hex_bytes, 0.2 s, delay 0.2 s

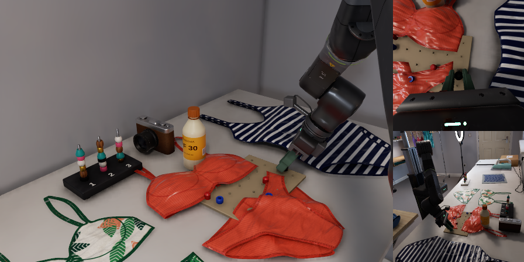R 214 495 800, -45 87 22, 45 0 89, 19. Base. Camera 526, -1 45 90, 100 1 0

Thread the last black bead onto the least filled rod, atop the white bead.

930801601800800800FFF800800800
